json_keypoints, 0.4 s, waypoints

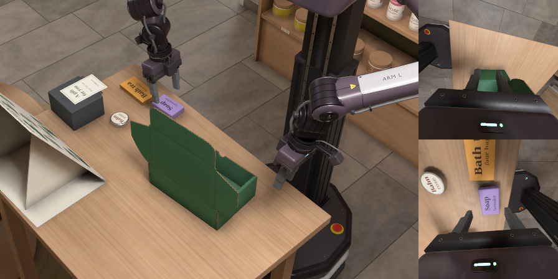R 303 -281 73, 1 16 -99, -100 4 -1, 73. L 426 215 173, 15 -14 -98, 99 1 15, 36. Base. Camera 1365 726 1385, -55 -43 -72, -64 76 3
{"right": {"points": [301.9, -300.2, 191.2, 350.0, -282.5, 73.1, 256.6, -279.2, 72.6]}, "left": {"points": [408.5, 232.0, 290.5, 454.2, 215.5, 177.2, 398.5, 215.1, 168.9]}, "base": [0.0, 0.0, 0.000]}

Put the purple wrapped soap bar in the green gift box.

{"right": {"points": [296.8, -297.8, 136.1, 344.3, -282.7, 17.4, 250.9, -280.2, 17.1]}, "left": {"points": [408.5, 231.9, 290.4, 454.1, 215.5, 177.1, 398.4, 215.1, 168.7]}}
